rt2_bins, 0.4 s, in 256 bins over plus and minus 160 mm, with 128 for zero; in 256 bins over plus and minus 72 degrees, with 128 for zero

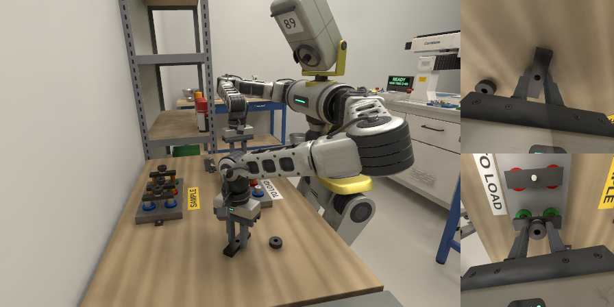R 328 -57 107, 0 0 -100, 99 16 -1, 33. L 405 298 14, 0 0 -100, 73 -68 0, 26. Base. Camera 494 814 440, -14 -93 -33, -99 17 -4

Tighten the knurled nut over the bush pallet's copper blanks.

0 128 128 128 128 128 47 255 128 128 128 128 128 128 252 128 128 128
